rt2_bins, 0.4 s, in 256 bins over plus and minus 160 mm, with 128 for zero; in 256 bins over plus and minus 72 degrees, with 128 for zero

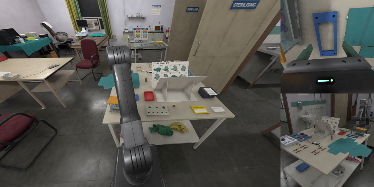R 643 56 81, 0 0 -100, 100 6 0, 96. Base. Head -4 40. Camera -83 -5 674, 76 -5 -65, -7 -100 0

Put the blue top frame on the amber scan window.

0 128 128 93 128 128 128 32 128 128 128 128 128
